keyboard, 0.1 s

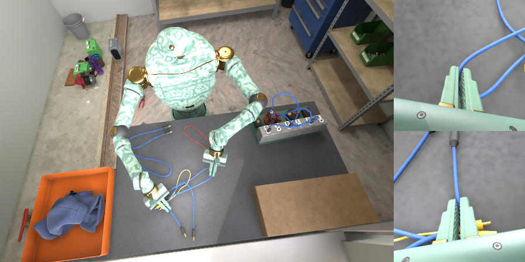R -215 1011 96, 45 75 -49, -73 0 -68, 5. L 8 992 259, -16 80 -58, -96 1 27, 5. Base. Camera 1028, -6 89 45, 100 7 0

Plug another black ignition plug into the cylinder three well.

R> x5 L> d6 w3 x5
